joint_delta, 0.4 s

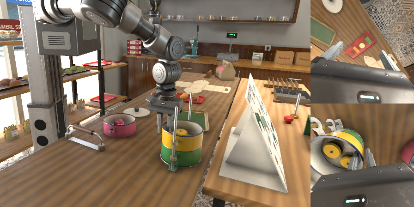R joints 94 48 -123 93 -60 1 65, 512 -403 93, 0 0 -100, -94 34 0, 21. L joints 140 34 -128 126 -61 29 -170, 430 260 375, 0 -1 -100, -26 97 0, 110. Torso joints 858. Camera 505 -1145 436, -4 95 -31, 100 5 3

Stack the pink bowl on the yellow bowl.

R542513512535459512518500 L501502500502500500501500
